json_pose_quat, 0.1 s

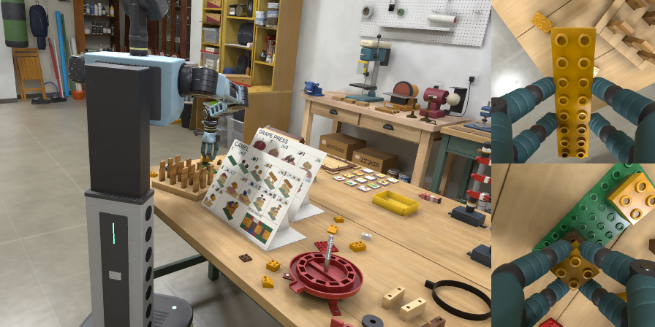R 542 -143 852, 0 0 -100, 98 -20 0, 5, tips 19 -8 131, 19 12 130, -19 12 130, -19 -10 130. L 430 40 1051, 0 0 -100, -96 -29 0, 25, tips 19 21 130, 19 -21 131, -19 -20 131, -19 21 131. Base. Camera -1331 -645 1501, 93 16 -33, 19 -98 7
{"right": {"position": [0.542, -0.143, 0.852], "rotation": [0.000, -0.773, -0.634, 0.002], "gripper": 0.005, "thumb": [0.019, -0.008, 0.131], "index": [0.019, 0.012, 0.130], "middle": [-0.019, 0.012, 0.130], "ring": [-0.019, -0.010, 0.130]}, "left": {"position": [0.430, 0.040, 1.051], "rotation": [0.001, -0.804, 0.594, 0.000], "gripper": 0.025, "thumb": [0.019, 0.021, 0.130], "index": [0.019, -0.021, 0.131], "middle": [-0.019, -0.020, 0.131], "ring": [-0.019, 0.021, 0.131]}, "base": [0.000, 0.000, 0.000]}

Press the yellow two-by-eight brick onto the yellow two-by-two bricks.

{"right": {"position": [0.542, -0.143, 0.848], "rotation": [-0.001, -0.773, -0.634, -0.001], "gripper": 0.000, "thumb": [0.017, 0.003, 0.126], "index": [0.022, -0.005, 0.122], "middle": [-0.016, -0.009, 0.119], "ring": [-0.016, 0.009, 0.119]}, "left": {"gripper": 0.011, "thumb": [0.019, 0.002, 0.123], "index": [0.018, 0.012, 0.114], "middle": [-0.020, 0.013, 0.114], "ring": [-0.020, -0.010, 0.116]}}
